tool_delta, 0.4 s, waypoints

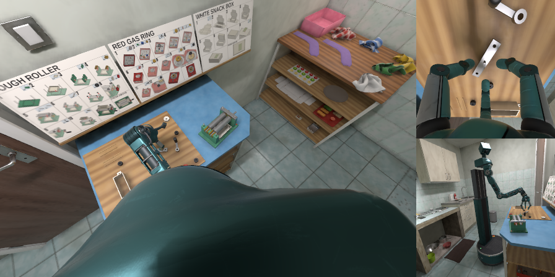R -284 736 350, 0 100 0, 12 0 -99, 48, tips 0 -32 152, 28 16 153, -28 16 152. Base. Camera 812, 0 88 47, 100 0 0

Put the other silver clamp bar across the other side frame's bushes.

R495506552499500501499t500500500i500500499m500500500 B500500500
